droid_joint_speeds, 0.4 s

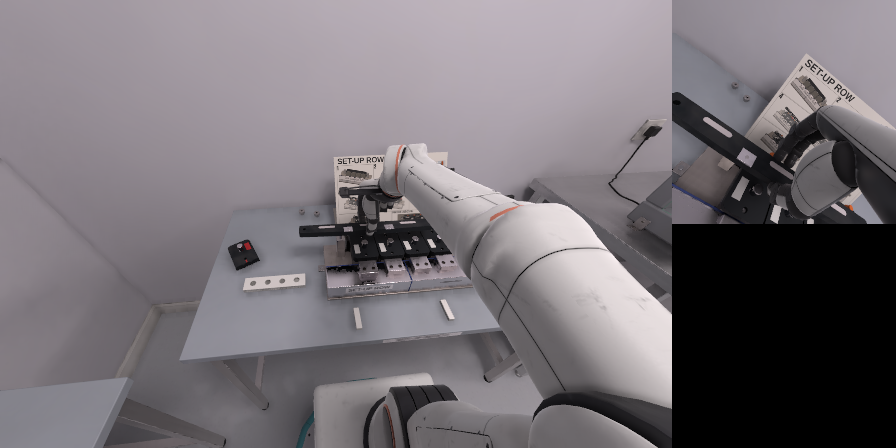R joints 4 -18 124 -8 44 -16, 527 -2 989, 0 0 -100, 100 -1 0, 32, tips 22 42 176, 34 94 178, 10 96 179, -14 61 80, -31 59 72. Torso joints 383. Base. Head -6 42. Camera 24 148 1457, 74 -8 -67, -10 -99 0

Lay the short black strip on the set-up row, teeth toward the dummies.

[0.09, 0.02, -0.02, 0.09, -0.01, -0.14, 0.87, 0.000, 0.000, 0.000, 0.000, 0.000, 0.000, 0.000, 0.000, 0.000, 0.000, 0.000, 0.000, 0.000, 0.000, 0.000, 0.000, -0.001, 0.000, 0.000, 0.00, 0.00]
